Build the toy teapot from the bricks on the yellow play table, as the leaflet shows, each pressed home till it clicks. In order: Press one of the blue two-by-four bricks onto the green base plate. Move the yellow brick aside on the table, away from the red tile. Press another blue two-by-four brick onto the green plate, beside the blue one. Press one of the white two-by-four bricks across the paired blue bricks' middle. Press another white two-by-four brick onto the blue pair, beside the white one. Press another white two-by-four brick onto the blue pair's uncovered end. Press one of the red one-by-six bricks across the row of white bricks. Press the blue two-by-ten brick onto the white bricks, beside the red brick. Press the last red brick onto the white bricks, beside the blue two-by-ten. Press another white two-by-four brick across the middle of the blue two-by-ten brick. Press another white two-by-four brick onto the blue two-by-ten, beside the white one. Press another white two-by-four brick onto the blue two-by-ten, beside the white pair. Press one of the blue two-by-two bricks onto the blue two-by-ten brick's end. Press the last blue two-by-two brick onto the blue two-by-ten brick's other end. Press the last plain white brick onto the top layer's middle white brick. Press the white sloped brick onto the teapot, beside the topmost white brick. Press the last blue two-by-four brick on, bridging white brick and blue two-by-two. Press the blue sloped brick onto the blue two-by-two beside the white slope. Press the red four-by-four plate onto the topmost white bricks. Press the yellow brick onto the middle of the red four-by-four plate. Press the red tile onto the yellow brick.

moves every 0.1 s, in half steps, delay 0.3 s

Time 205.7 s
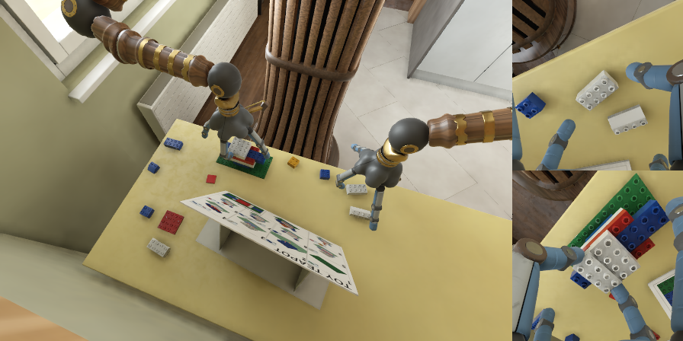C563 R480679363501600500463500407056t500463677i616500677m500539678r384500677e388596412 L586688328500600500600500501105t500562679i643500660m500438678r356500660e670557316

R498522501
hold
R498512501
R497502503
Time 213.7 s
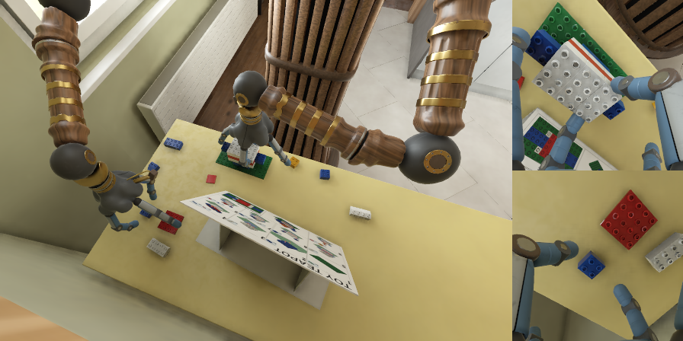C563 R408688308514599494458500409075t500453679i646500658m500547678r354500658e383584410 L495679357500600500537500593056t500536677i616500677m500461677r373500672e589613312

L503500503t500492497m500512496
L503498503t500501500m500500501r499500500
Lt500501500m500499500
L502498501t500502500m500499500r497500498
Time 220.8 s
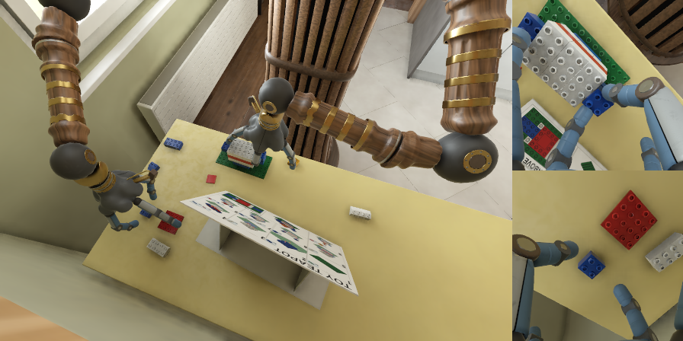C563 R408688308514599494458500409075t500453679i646500658m500547678r354500658e383584410 L502678354488599506536499593024t500522677i615500677m500478677r385500677e607613312

L499500498
L499500496
L503500495
L505500496
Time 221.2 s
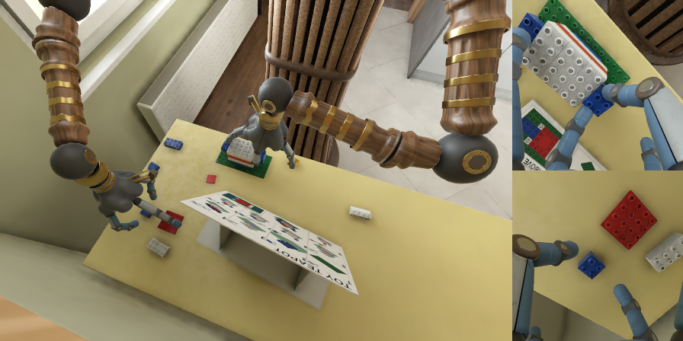C563 R408688308514599494458500409075t500453679i646500658m500547678r354500658e383584410 L502678354488599506536499593024t500522677i615500677m500478677r385500677e606612312

L504502501
L504506505
L504510505
L503514503
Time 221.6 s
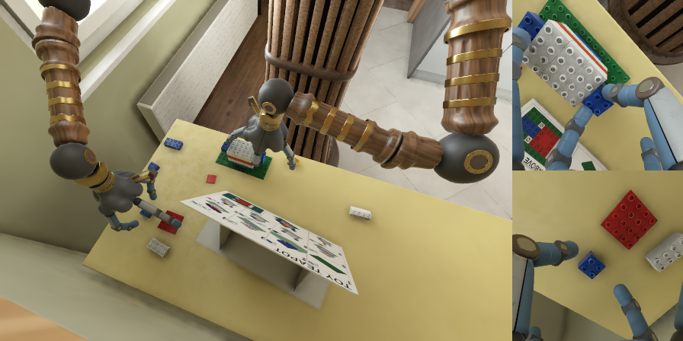C563 R408688308514599494458500409075t500453679i646500658m500547678r354500658e383584410 L502678353488599506536499593024t500522677i615500677m501478677r385500677e607612311

L503514503
L503512503
hold
hold
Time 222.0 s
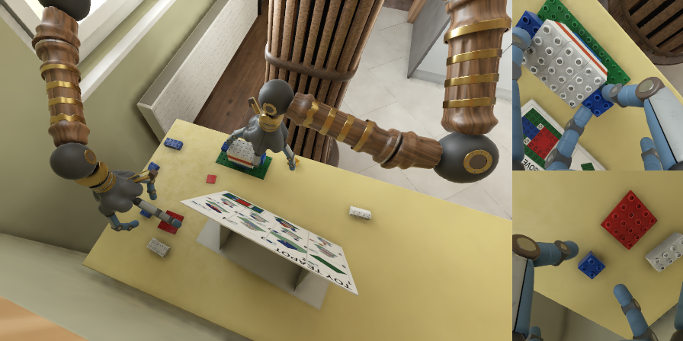C563 R408688308514599494458500409075t500453679i646500658m500547678r354500658e383584410 L502679353488599505536499593024t500521677i615500677m501478677r385500677e607612312

L503506503
L503502503
L503502503
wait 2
R502518501t500506500m500495501 L503502503t500486492m500522488
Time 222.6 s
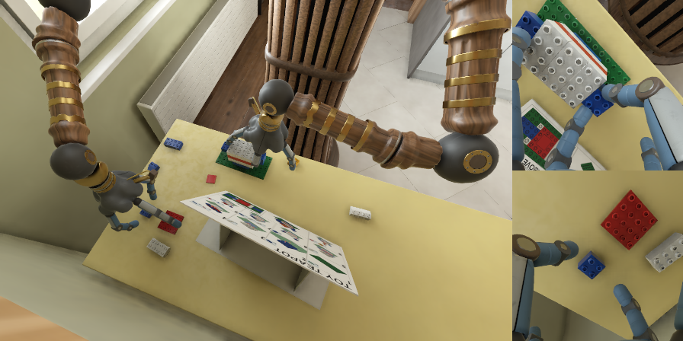C563 R408688308514599494458500409075t500453679i646500658m500547678r354500658e383584410 L502679353488599505536499593024t500521677i615500677m501478677r385500677e607613312

R503536503t500511500m500490501 L503500503t500499500m500501500
R503532503t500512500m500489500 Lt500501500m500499500
R501518502t500512500m500487500 L503498503t500501500m500499500
Rt500512500m500487500 Lt500502499m500499499
R502500501t500512500m500487500 L501494502t500503499i502500499m500498499r498500499
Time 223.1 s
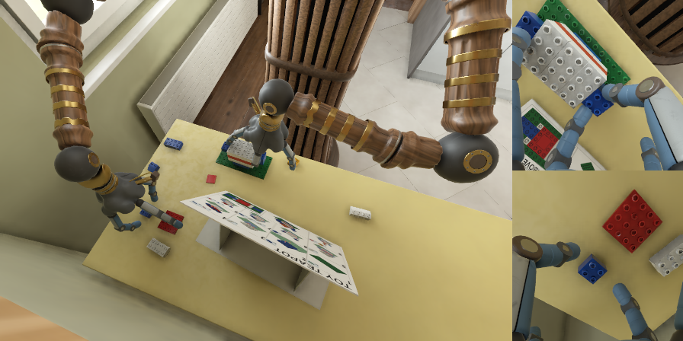C563 R408692308514599494458500409066t500458679i646500658m500543679r354500658e384586410 L502678353488599505536499593026t500522677i615500677m501477678r385500677e607613312

Rt500512500m500487500 L502474501t500510500i514500493m500491500r487500494
Rt500504498m500493497 L506454498500496500500t500515501i519500489m500484501r483500491e497484488
Rt500513493i497500503m500480489r505500504 L520442490499486498500t500519501i523500485m499481501r479500488
R502496501t500523485i494500505m500466477r507500506 L536440482499476498500t500519501m499480501r482500488
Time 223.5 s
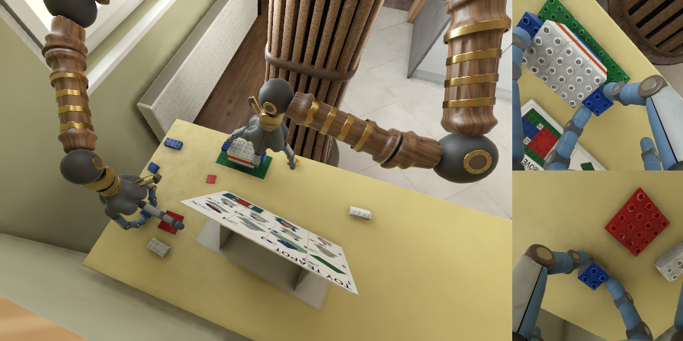C563 R408695309514599494458500409036t500473679i646500658m500529680r354500658e385588410 L502678354488599506536499593031t500525677i615500677m501474678r384500676e607613312

R502484501t500529481i491500508m500461471r508500506e497488490 L551458475499468498500t500519501i512500491m499481501r487500490
R505470503i492500506m499461472r508500506 L562484468499464496500t500517501i507500494m500481501r492500493
R515462517i492500506r508500506 L563500466499464496500t500512500i505500496m500487500
R525462537i492500506r508500505 L564510468501464496500r495500496e569502522
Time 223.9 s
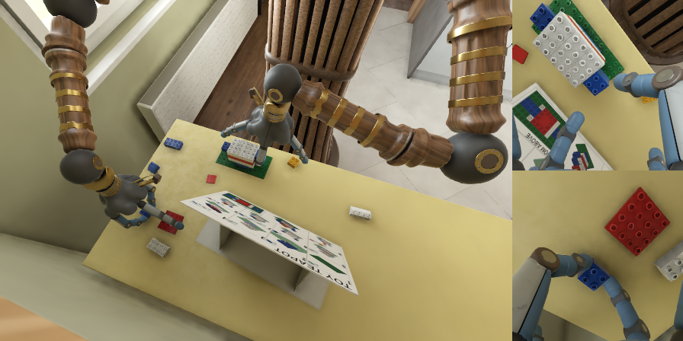C563 R408695309514599494458500409025t500477678i644500660m501523678r358500660e385588410 L506666351488599504527499596069t500545678i638500664m500456678r362500665e610610311

R539466558i492500505r508500505 L562516468501466496500
R554472576500498500500i492500505r508500505e483490552 L562518468499466496500
R560476583r508500505e486492554 L562518468499464496500
R561478585502498499500i493500504r508500504e489494551 L562520468499464496500
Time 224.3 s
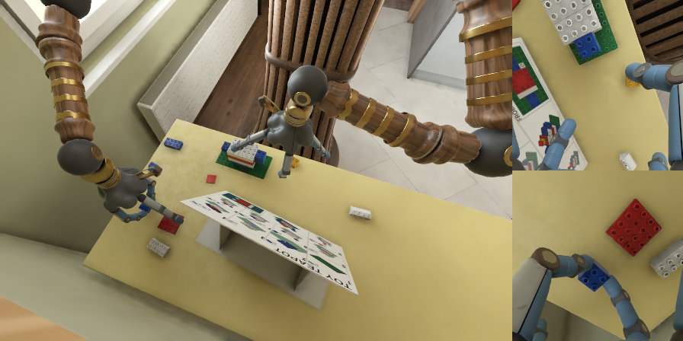C563 R411687312513599493458500409024t500478677i634500667m500523678r367500667e382583414 L519665344490599501499499600104t500562679i645500658m500438679r358500661e626611315

R561478585i494500503r509500504e491494550 L561522466501464496500
R561480585i494500503r508500504e493496550 L561520466501466496500
R562480582501498498500e496498547 L559520467501466496500
R564480582502496499500i496500502e497498542 L560520469501464498500
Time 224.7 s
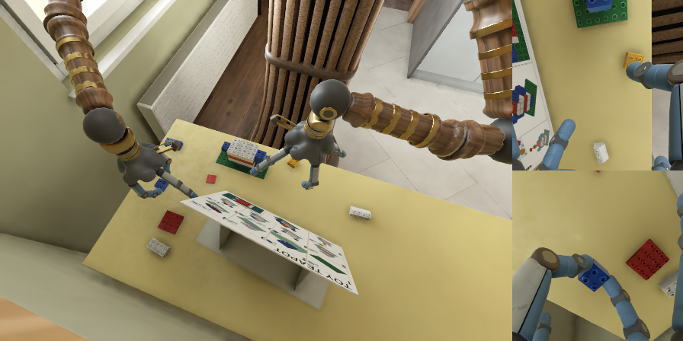C563 R423682330513599493459499409024t500478677i626500672m500523678r377500673e378581428 L533670336492600499472499596106t500563679i646500658m500437679r354500657e641612324

R566480581e499500535 L560520469499464498500
R573482575502498499500e502506529 L562522468499466496500
R580482563 L561520466501466496500
R585484553502498499500i498500501m500461472 L559520467501464498500
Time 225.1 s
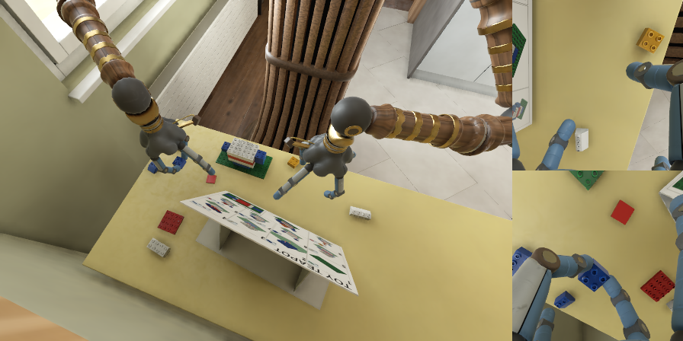C563 R437677348513599493460499408024t500478677i620500675m500523678r384500677e377580440 L546674329495600498446499584106t500563679i646500658m500437679r354500657e654612333

R590486539 L559520467501464498500
R587488523501498498500 L561522466501466498500e529500538
R568494512 L561520466501466498500e527498536
R547496504502498499500 L559520467501464498500e523502539
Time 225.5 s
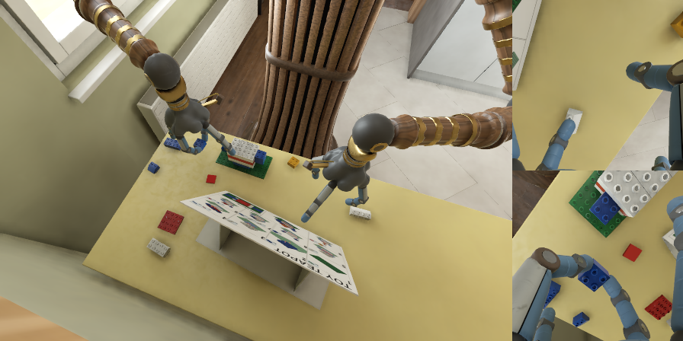C563 R454673363513599494461499408024t500478677i617500677m500523678r385500677e378583444 L560679321497600498425499566106t500563679i646500658m500437679r354500657e663613344

R523498500 L558520469501466498500
R507500502 L558520469501472498500
L549514474500482500500
R501498502 L534510482500490500500
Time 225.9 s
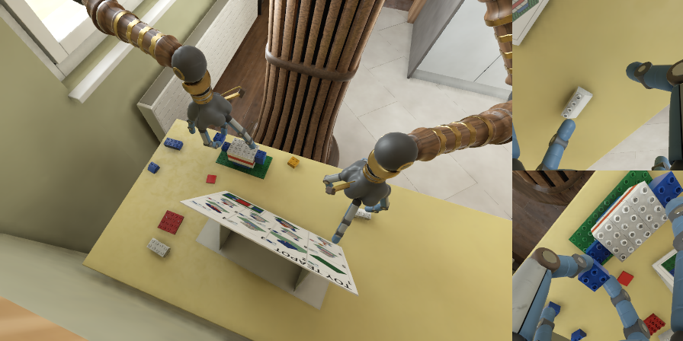C563 R469672366513599494462500407024t500478677i616500677m501523678r385500677e381590437 L573684313499600499410499543106t500563679i646500658m500437679r354500657e670613354

L518506491
L506500498
hold
hold
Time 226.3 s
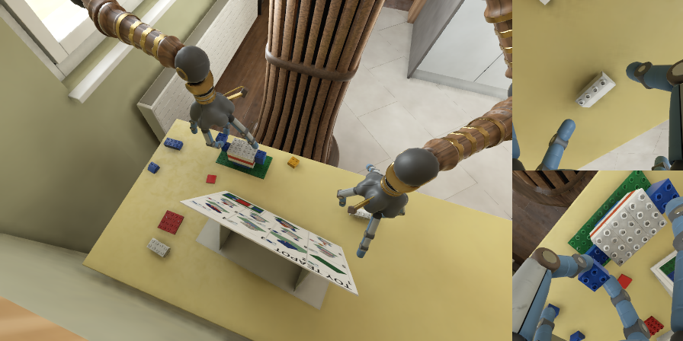C563 R470672366514599495463500407024t500478677i616500677m501523678r385500677e381591436 L584688307499600500404499529106t500563679i646500658m500437679r354500657e674613360

hold
hold
hold
R499500502
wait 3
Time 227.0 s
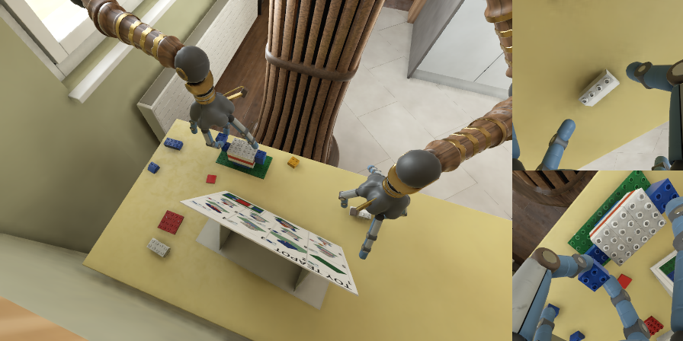C563 R470672366514599495463500407024t500478677i616500677m501523678r385500677e381591436 L584688307500600500404500529106t500563679i646500658m500437679r354500657e674613360

R501514502
R501528504502498501500
R501526504
R501520502
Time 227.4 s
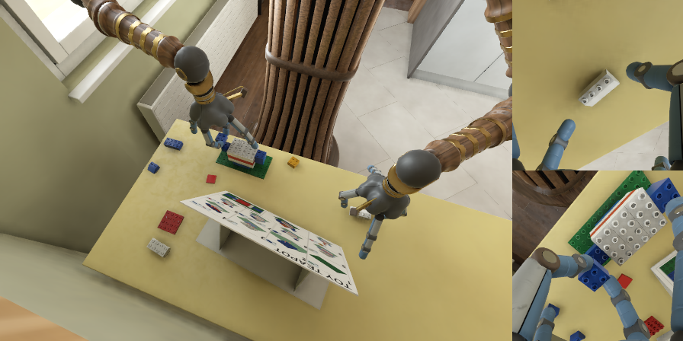C563 R470672366514599495463500407024t500478677i616500677m501523678r385500677e381591436 L584688307500600500404500529106t500563679i646500658m500437679r354500657e674613360

R501512502
R501506502
R498502501
R498500499
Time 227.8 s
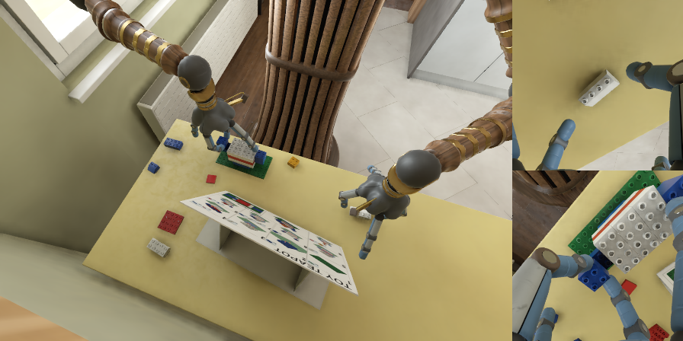C563 R470678366513599496464501407024t500478677i616500677m501523678r385500677e382593436 L584688307500600500404500529106t500563679i646500658m500437679r354500657e674613360

R499500498
R504500501
R505500505
R504500507
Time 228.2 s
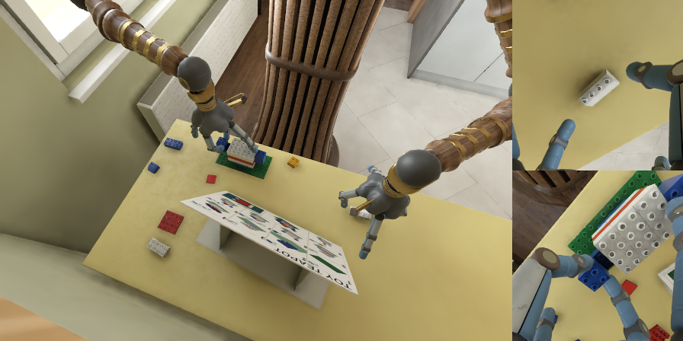C563 R470678366513599496464501407024t500478677i616500677m501523678r385500677e382593436 L584688307500600500404500529106t500563679i646500658m500437679r354500657e674613360

R500500506
R495500504
R494500500
R497500497
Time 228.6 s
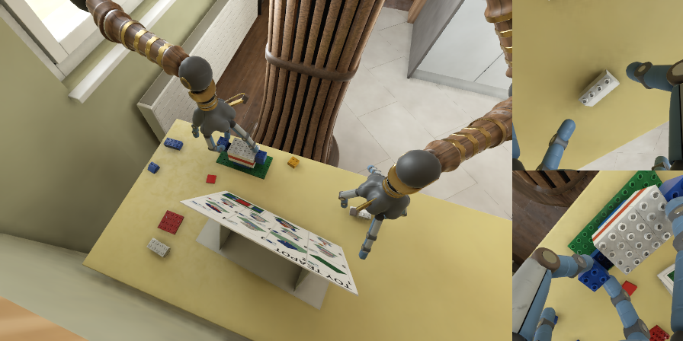C563 R470678367513599496463501407024t500479677i616500677m500523678r385500677e382593436 L584688307500600500404500529106t500563679i646500658m500437679r354500657e674613360

R502502499
R502504501
R503506503
R503510503
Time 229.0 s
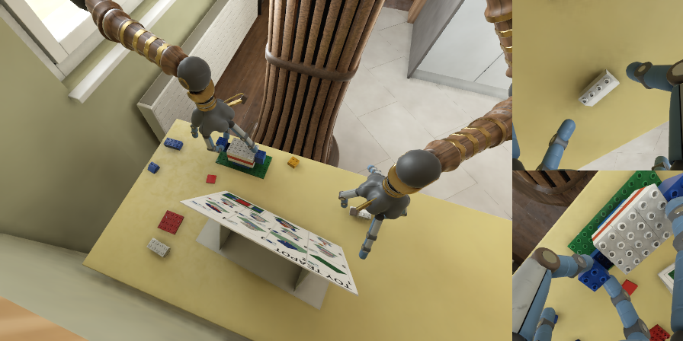C563 R470678366513599496464501407024t500479677i616500677m501523678r385500677e382593436 L584688307500600500404500529106t500563679i646500658m500437679r354500657e674613360

hold
R501508502
hold
R502506501
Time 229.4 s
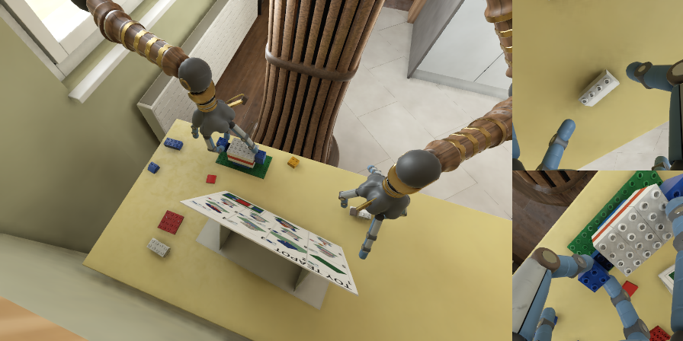C563 R470679366513599496464501407024t500479677i616500677m500523678r385500677e383594436 L584688307500600500404500529106t500563679i646500658m500437679r354500657e674613360

R502504501
R502502501e498498492
hold
hold
hold
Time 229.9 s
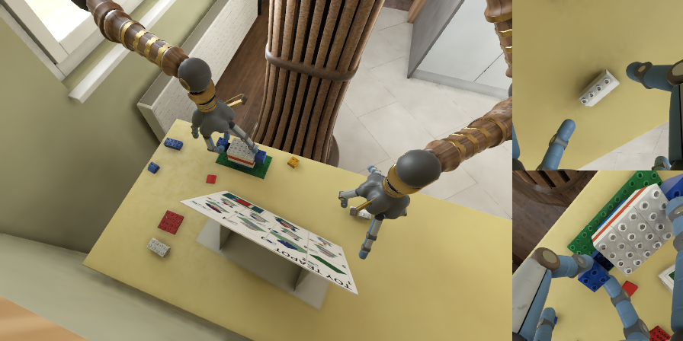C563 R470679366513599496464501407024t500479677i617500677m500523678r385500677e383594436 L584688307500600500404500529106t500563679i646500658m500437679r354500657e674613360

R501500502t500514492m500478488
R501498502t500499500m500499500
Rm500501500
R503498503t500499500m500501500
Rt500499499m500502499
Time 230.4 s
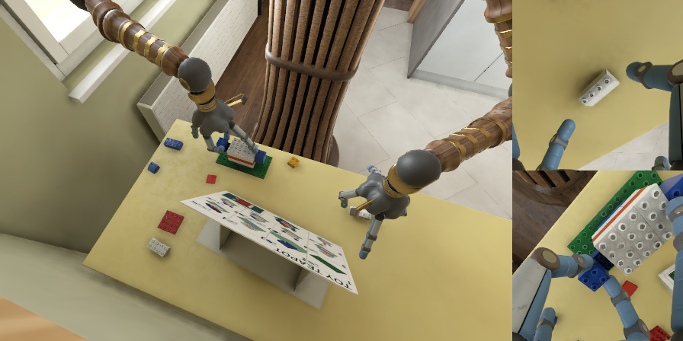C563 R470679366513599496464501407025t500478677i617500677m501523678r385500677e382593436 L584688307500600500404500529106t500563679i646500658m500437679r354500657e674613360

R501494502t500498499m500502499
R499474502t500490500i512500493m500509500r487500494
R493454504t500485501i517500490m500515500r480500489
R463456516500502500500t500481501i519500489m500519501r480500488
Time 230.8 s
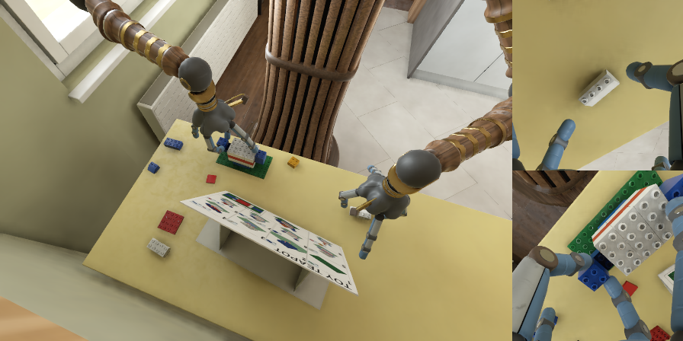C563 R470679366513599496464501407030t500475678i616500677m500526678r385500677e382593435 L584688307500600500404500529106t500563679i646500658m500437679r354500657e674613360

R431472528501502502500i518500487r485500489
R410486521501502502500t500492501i513500490r487500490
R403494502501502502500i509500492e481440551
R408498469503504503500i506500495r494500495
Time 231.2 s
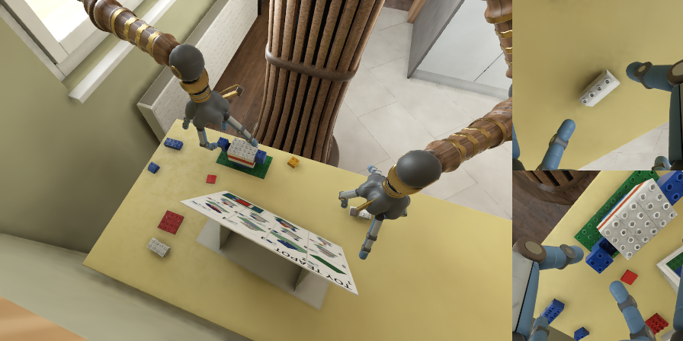C563 R464671369513599496463501407063t500458678i634500667m500541678r366500667e380588439 L584688307500600500404500529106t500563679i646500658m500437679r354500657e674613360

R419500440503504503500
R431500422501504504500
R439498415499504504500r499500499
R442498412499504504500e498490434
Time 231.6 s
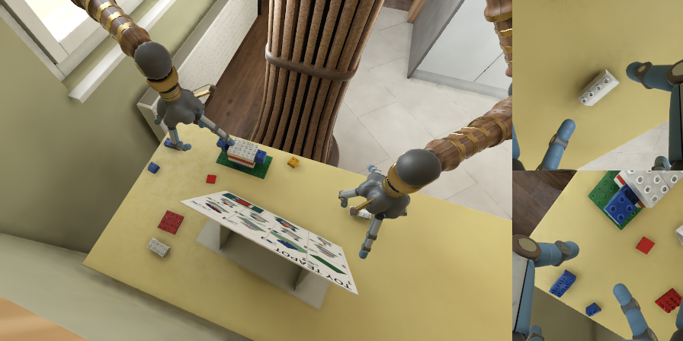C563 R444670365511599497461501408073t500453679i645500658m500546679r355500659e375576449 L584688307500600500404500529106t500563679i646500658m500437679r354500657e674613360

R444498412500502506500e499486428
R446498411500502506500e503492429
R446498411499504504500e507496429
R446498409499504504500e510498431
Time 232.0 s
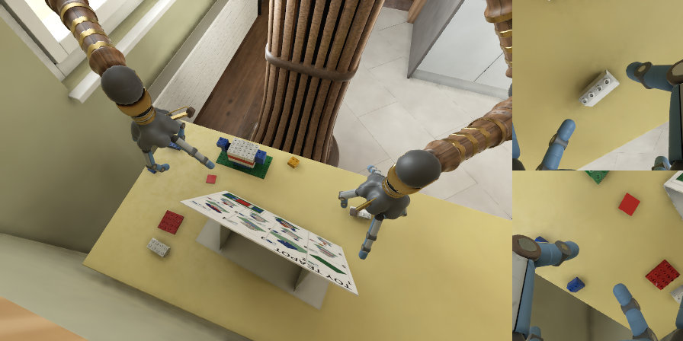C563 R430670346509600497458501409073t500453679i646500657m500546679r354500658e375574438 L584688307500600500404500529106t500563679i646500658m500437679r354500657e674613360

R448498409499504504500e513498428
R452502410499504504500e518500422
R458506408499502504500e523504419
R471516404500502506500e531508410
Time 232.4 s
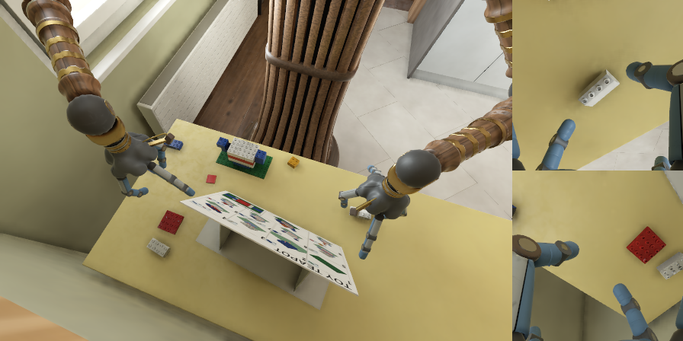C563 R417670325506600498456501410073t500453679i646500657m500546679r354500658e376572422 L584688307500600500404500529106t500563679i646500658m500437679r354500657e674613360

R487526402500504506500e540514406
R509536406499504504500e550522403
R528544413499504504500
R544548426498502507500
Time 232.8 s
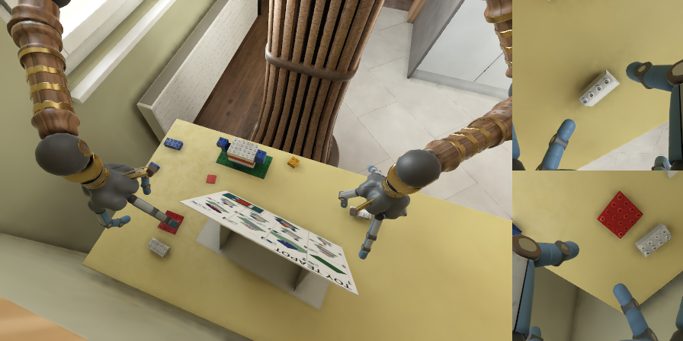C563 R409672304504600500454502411073t500453679i646500657m500546679r354500658e381572404 L584688307500600500404500529106t500563679i646500658m500437679r354500657e674613360

R552548442498502507500
R545540460
R533528476e532514466
R516514489
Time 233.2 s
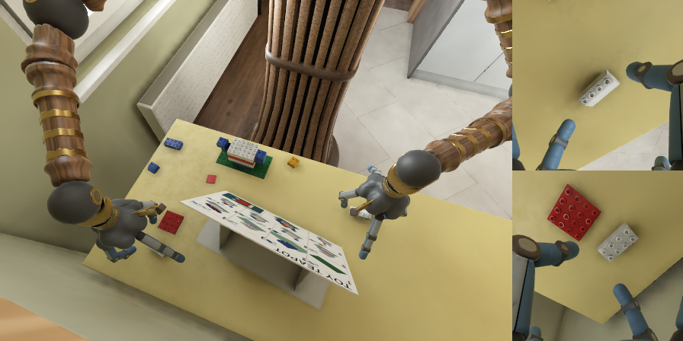C563 R416682285501600501452501412073t500453679i646500657m500546679r354500658e393578384 L584688307500600500404500529106t500563679i646500658m500437679r354500657e674613361

R504502499
hold
hold
R501518502t500503500m500498500
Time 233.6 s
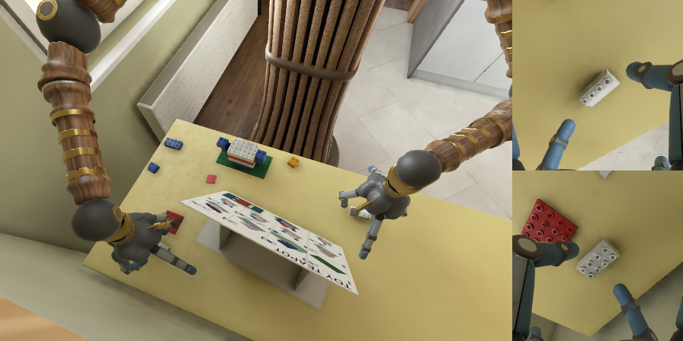C563 R421688280500600500452500413073t500453679i646500657m500546679r354500658e400581376 L584688307500600500404500529106t500563679i646500658m500437679r354500657e674613361

R501536502t500509500m500492500
R501532504t500513500m500488500
R501518502t500513500m500488500
Rt500513500m500488500
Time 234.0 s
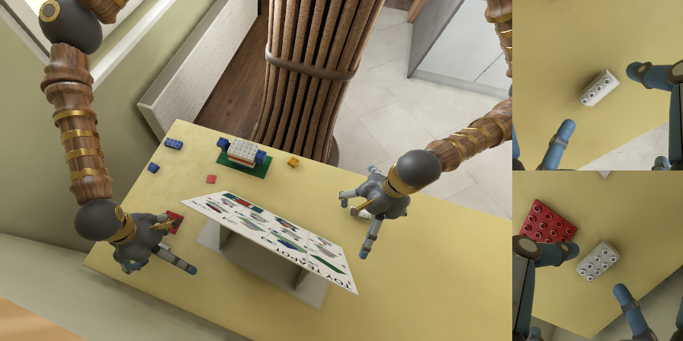C563 R422690280500600500452500413071t500455679i646500657m500545679r354500658e400582376 L584688307500600500404500529106t500563679i646500658m500437679r354500657e674613361

R501500502t500513500m500488500
Rt500513500m500488500
Rt500506500m499487500
Rt500503499m499497499
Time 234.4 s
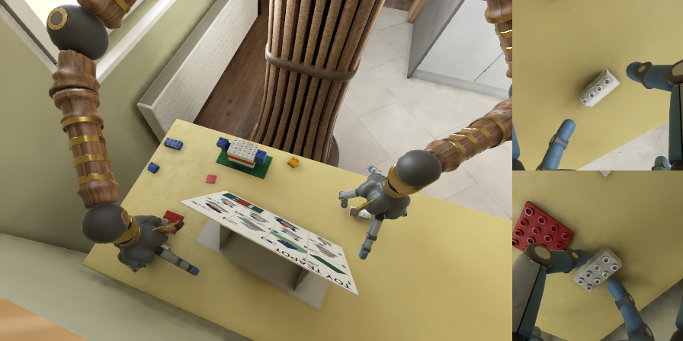C563 R422694280500600500452500412041t500471679i646500657m501532679r354500658e402585376 L584688307500600500404500529106t500563679i646500658m500437679r354500657e674613361

R499496504t500512493i497500503m500484491r503500503
R499484504t500523486i493500506m500471480r507500506
R497468503500498500500t500525484i492500506m500466477r508500506e492482500
R487450512500494500500t500527482i492500506m500462473r508500506e479470508
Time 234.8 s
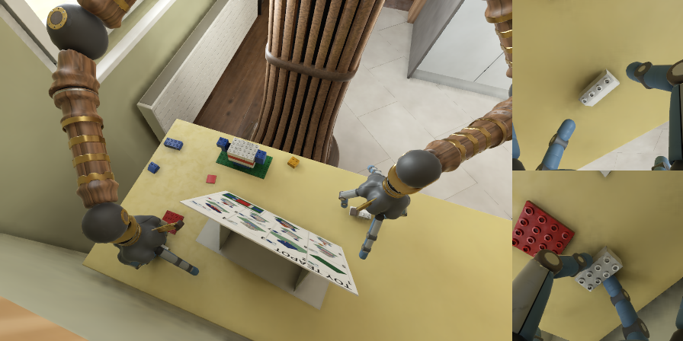C563 R422694280500600500452500412028t500477680i646500657m500525680r354500658e402585376 L584688307500600500404500529106t500563679i646500658m500437679r354500657e674613361

R475436523500488500500t500529481i492500506m500460471r508500506e467464522
R460428536499478498500t500529481i492500505m500459470r508500505e456460537
R454426542501470498500i492500505r508500505e456458543
R453426548502466499500i492500505r508500505e457456547
